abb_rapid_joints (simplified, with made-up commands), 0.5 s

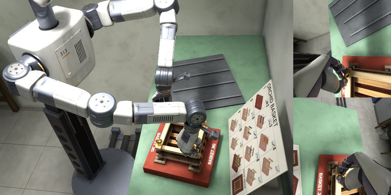R joints 79 -3 -90 31 -98 90 -32, 674 -24 177, 14 45 -88, -38 -80 -47, 6, tips 16 37 123, 23 58 124, 6 59 124, -10 40 62, -21 39 56. L joints 100 25 -124 101 -77 65 25, 485 102 177, 30 -36 -88, 67 -57 47, 7, tips 15 -36 123, 23 -61 125, 6 -56 123, -10 -40 61, -21 -39 55. Torso joints 839. Base. Camera 968 -680 1198, -43 57 -70, 86 49 -12
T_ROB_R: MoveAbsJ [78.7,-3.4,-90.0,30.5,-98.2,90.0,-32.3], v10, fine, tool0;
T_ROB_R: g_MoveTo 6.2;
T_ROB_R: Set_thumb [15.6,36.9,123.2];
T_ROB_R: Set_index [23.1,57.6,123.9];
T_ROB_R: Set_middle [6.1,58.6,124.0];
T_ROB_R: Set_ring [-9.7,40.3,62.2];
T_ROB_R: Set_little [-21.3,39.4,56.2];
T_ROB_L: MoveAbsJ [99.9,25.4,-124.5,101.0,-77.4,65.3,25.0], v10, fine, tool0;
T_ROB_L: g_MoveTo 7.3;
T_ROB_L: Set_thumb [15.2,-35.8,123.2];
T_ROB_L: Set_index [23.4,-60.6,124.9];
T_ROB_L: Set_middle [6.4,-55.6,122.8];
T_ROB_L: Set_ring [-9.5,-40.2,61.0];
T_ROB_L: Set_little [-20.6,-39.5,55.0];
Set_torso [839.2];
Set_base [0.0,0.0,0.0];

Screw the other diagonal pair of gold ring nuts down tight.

T_ROB_R: MoveAbsJ [76.8,-1.8,-84.5,34.0,-94.4,88.2,30.6], v50, fine, tool0;
T_ROB_R: g_MoveTo 0.0;
T_ROB_R: Set_thumb [14.7,39.6,123.1];
T_ROB_R: Set_index [22.7,56.5,124.4];
T_ROB_R: Set_middle [6.4,57.1,124.2];
T_ROB_R: Set_ring [-9.7,41.4,58.4];
T_ROB_R: Set_little [-21.5,41.5,52.3];
T_ROB_L: MoveAbsJ [100.7,26.1,-125.8,101.4,-87.6,67.4,-33.2], v20, fine, tool0;
T_ROB_L: g_MoveTo 0.0;
T_ROB_L: Set_thumb [16.0,-42.5,121.4];
T_ROB_L: Set_index [23.3,-56.2,123.9];
T_ROB_L: Set_middle [6.4,-55.6,123.7];
T_ROB_L: Set_ring [-10.5,-41.2,57.4];
T_ROB_L: Set_little [-21.0,-41.0,51.8];
